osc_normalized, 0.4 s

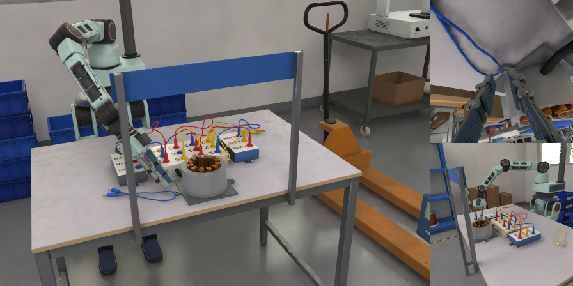R 744 67 852, 36 50 -79, -80 60 1, 24. Base. Camera 1983 -203 1546, -86 31 -41, 35 94 -3

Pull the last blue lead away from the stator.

[0.064, 0.075, -0.127, 0.002, -0.006, 0.000, 0.65, 0.000, 0.000, 0.000]
